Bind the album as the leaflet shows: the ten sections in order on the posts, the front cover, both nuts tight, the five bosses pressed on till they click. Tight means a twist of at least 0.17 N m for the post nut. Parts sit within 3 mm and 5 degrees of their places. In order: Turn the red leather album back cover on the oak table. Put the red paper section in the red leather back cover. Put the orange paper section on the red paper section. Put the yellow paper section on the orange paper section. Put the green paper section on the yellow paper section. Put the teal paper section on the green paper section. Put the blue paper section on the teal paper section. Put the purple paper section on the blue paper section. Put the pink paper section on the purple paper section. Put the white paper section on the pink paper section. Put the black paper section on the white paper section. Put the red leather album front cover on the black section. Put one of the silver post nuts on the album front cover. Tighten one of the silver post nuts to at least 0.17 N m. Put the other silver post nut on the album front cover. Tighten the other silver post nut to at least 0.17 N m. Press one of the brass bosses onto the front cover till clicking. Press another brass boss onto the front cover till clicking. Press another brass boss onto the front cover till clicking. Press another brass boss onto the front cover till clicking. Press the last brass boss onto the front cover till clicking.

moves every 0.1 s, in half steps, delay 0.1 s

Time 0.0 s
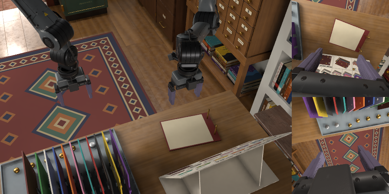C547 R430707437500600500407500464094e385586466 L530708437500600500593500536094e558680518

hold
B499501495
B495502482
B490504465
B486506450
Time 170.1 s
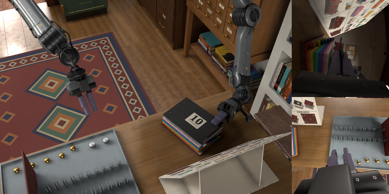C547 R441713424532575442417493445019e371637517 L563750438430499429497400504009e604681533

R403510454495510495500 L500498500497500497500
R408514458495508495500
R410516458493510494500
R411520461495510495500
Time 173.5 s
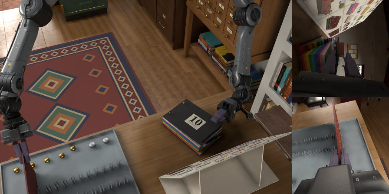C547 R387736387528564429407500464009e393650498 L563749438429498429492401511027e605680533

hold
R500498500 L501500502
R502488501 L508500508
R500472500 L516500517
R501448498 L527500528
R501426498 L536498535
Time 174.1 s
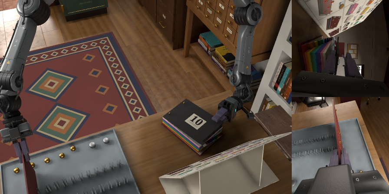C547 R387732387528565429407500464009e388646501 L566749441429498429492401511027e607680536

R500408500 L537494537
R498394499 L534484533
R501386498e453442526 L520460516502498499500
R505386497498498499500 L502436494509498498500
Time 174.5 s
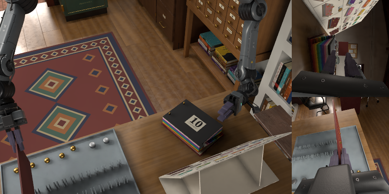C547 R387714388527565429407500464009e379639506 L573747448430498429492401511027e613678541

R524402503497494503500 L482422474515496498500
R547422511495490509500 L470414460520494495500e573426491
R577450522492486514500 L464414457524494494500
R601468526488480520500 L462414452526494495500
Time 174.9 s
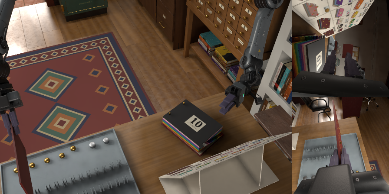C547 R394691389527565429409494459009e371628513 L569729442433510427488401497027e632660542

R614482532490476522500 L454422443531494492500
R614480530490476522500 L447428435534492491500
R612480529490478522500e502494494 L443432428538490492500
R614482530490478522500 L441438429540490490500
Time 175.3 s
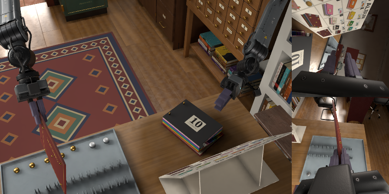C547 R415688395528565429418478447009e370628514 L560714431437528427484404476027e636652536

R614482530490476522500 L441436427540490490500
R614486530490476522500 L443436428541490489500
R610494529488478520500 L445438430541490489500
R608502528488478520500 L446440435538490490500
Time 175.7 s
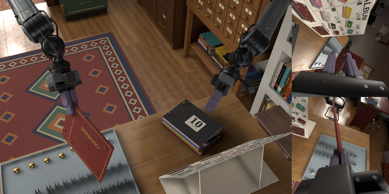C547 R444684403528565429436458436009e374629508 L545698413447556437481419444027e627648513

R608506528490478520500e535512458 L458454451529492492500
R608504528490478520500 L470468467521496493500
R608504528490478520500 L485486486513498497500
R606506530490480520500
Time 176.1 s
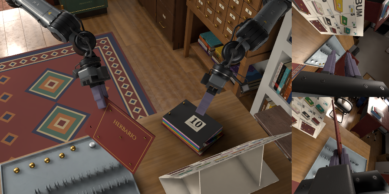C547 R464685408529564429452446431009e380632500 L538690404453570446480432430027e618645499

R606506530490480520500
R603504527490480520500e564508449 L500502500
R579502520494484515500 L492510492
R553500513495490509500 L484522483
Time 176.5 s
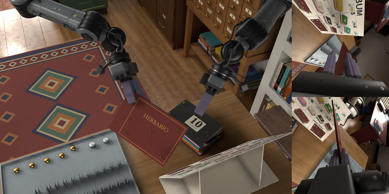C547 R490686415530564429475434429009e396635488 L537689403453571447480433428027e616644497

R525500507496494505500 L475538472
L470546465
L473540470
L481528480
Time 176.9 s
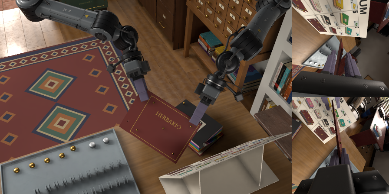C547 R495687417530565430480432429009e398636486 L531698397453571447480434428027e608647493

L493514490
hold
hold
hold
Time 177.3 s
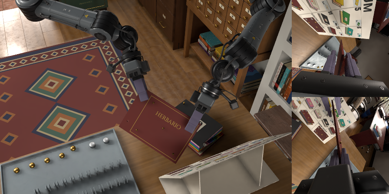C547 R495687417530565430480432429009e398636486 L529700395453571447480433428027e606648492

L500500500500500500473
hold
hold
hold
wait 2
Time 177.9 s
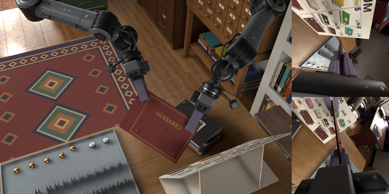C547 R495687417530565430480432429009e398636486 L529700395453571447481433428012e606648492

L500500500501500498500
R500498500495500503500 L500500500
hold
hold
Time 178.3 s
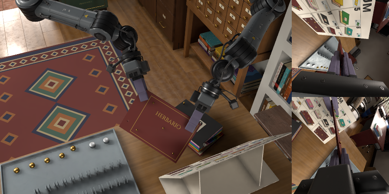C547 R495687417530564430479432429009e398636486 L529700395453570446481432429011e607648493

hold
R501498498499500502521
hold
hold
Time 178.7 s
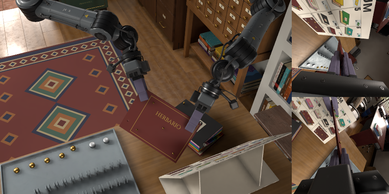C547 R495687417530565430479433429009e398636486 L530700395453570446481433429011e607648493

hold
hold
hold
R499498502
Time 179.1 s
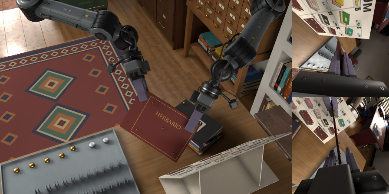C547 R495687416529565429479432429030e398636486 L529700395454571447480433428011e606648492

R494490513
R489478526
R484464543
R480460555 L501502502499500502500
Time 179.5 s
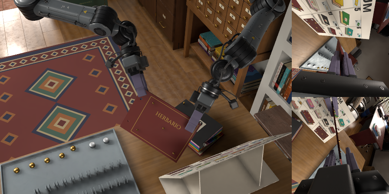C547 R493683421529564429479432430030e396635487 L529700395454571447480433428011e606648492

R486474556502500499500 L514512510493502504500
R496496553504502499500e493498504 L527524522485504508500
R502512551505504497500e499502502 L547542540476506512500
R504518547505504497500 L562556555467508514500
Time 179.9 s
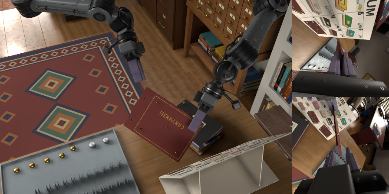C547 R491679434529565430478434429030e393634489 L535706399449563441481425436011e614652501

R506532545510508494500 L568564563463508514500e566532599
R512544539518514488500 L568562561460508516500
R518560532526520482500 L571562559460510516500
R523570529531526480500 L571562559462508516500
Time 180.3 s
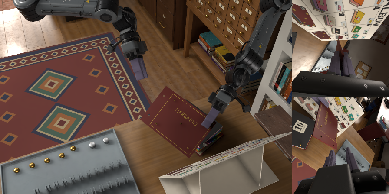C547 R493687442529570435468443425030e395638489 L548718411440541431486410458011e624657517

R525574530533528478500 L566562554465506515500
R525574530533528478500e526538505 L557560547467506514500
R522574527533528478500 L545558540472506511500
R522570527531526480500 L536556533478504511500
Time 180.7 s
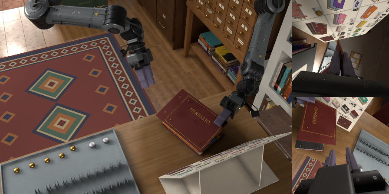C547 R498703448529580447444469423030e401647490 L562732423433516428494402483011e623665529

R519554522525520484500 L531554530481504509500
R512536516518512488500 L529554529483504508500
R507516506508506494500 L523542521488502507500
L515528514492502506500
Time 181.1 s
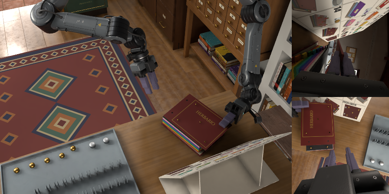C547 R502714453531585458431489428030e404654493 L570745430430501429500400498011e608677529

R500500500 L507512504495500503500
R498500499500500500500
hold
hold
R485504508502500501500 L493502510497500503500
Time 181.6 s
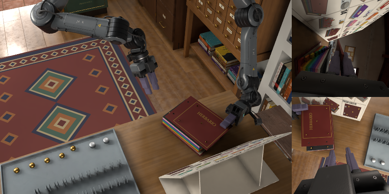C547 R502714453531585458431489428030e404654493 L571746431430499429500400501011e605679528

R465508519503500503500 L484506518494500507500
R440514535507498506500 L479510521493500509500
R423516545510498509500e446480529 L483506516494500507500
R416518549512498510500e441476533 L491502510495500505500
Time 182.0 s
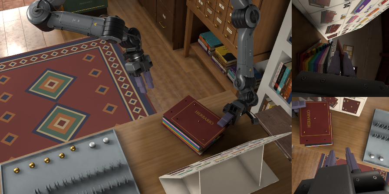C547 R494716457530587460432490428030e398654497 L568748434430494429504400504011e601681529

R415520551512498510500e442476538 L496500505
R415522553512498510500 L498500501498500499500
R415520553512498510500
R413520552512498508500 L500498500496500499500
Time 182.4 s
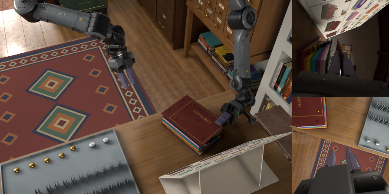C547 R473720470523592469434492426030e382647508 L567748436430492429504400507011e599682529

R413520552512498508500 L500498500496500499500
R413518550512498510500 L498500501497500497500
R415518551512498510500 L500500500495500496500
R413520550512500510500
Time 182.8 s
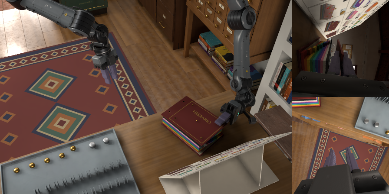C547 R456724480518596477435494424030e373641517 L567748436430492430502400510011e598682529

R418518550510500509500 L498498499498500499500
R452510530 L498498499498500499500
R485504508502498501500
R499500498502500501500
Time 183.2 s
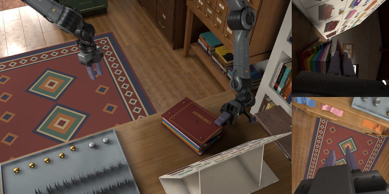C547 R441728490513598483436495423030e366634528 L567748436429491430500401512011e598682528

hold
L500498500
R498500501
R487504509501500502500
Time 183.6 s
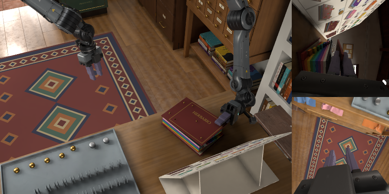C547 R440728489513598484436496423030e366634527 L567748436429491430500401512011e598682528

R470508519503498503500 L500496500498500499500
R448512531507498504500
R435514540509498507500 L501498502
R456508525505500505500
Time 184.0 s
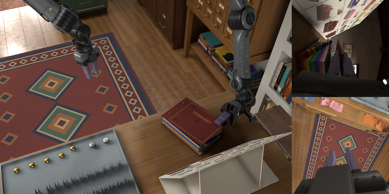C547 R434729493510599487437497423030e364630532 L567748436429491430499401513011e598682529

hold
R500500500 L501498498
hold
hold
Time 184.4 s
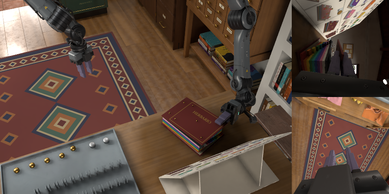C547 R428730497508599489437497423030e362627535 L567748436429491430499401513011e598682529

hold
R490508506502500501508 L500498500500500500518
R478516512503500503500
R462526523505498504500 L500500500499500502500
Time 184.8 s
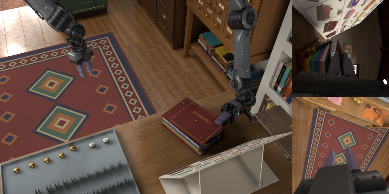C547 R427731497508599490437497423030e362627535 L567748436429491430499401513011e599682529

R448534531507498504500
R443536534507500506500
R441536533507500506500 L502504501
R443536534507498506500 L508504500
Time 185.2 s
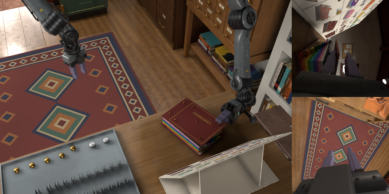C547 R417738503504600494437498422038e361624539 L567747436429491430500401513027e599682529

R448534531507498506500 L521504500
R462526525505500504500 L540502497
R477516516503500503500 L555502495
R490508507 L561504496
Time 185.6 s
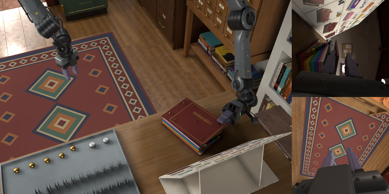C547 R406745510501600499438500421038e360623542 L570747435429490430501401513028e598682527

L554496494
L545480494
L538466498501500498500
L520454510e582480556
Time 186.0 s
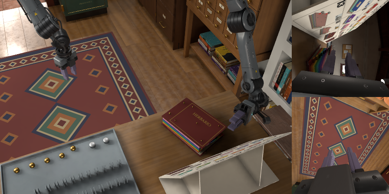C547 R404746511500600500438500421038e360623542 L582746434429490430500401514029e598680523

L498442516502500499500e593466559
L483436524503500497500
L475438537505500495500
L466444553508500492500
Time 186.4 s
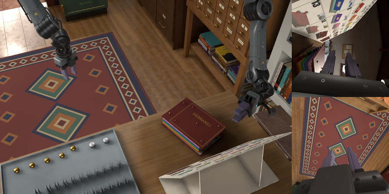C547 R404746511500600500438500421038e360623542 L582732438429495430497401511029e623668538

L451460569509500490500
L447476577511502489500
L456488562509502490500
L472492540505502495500
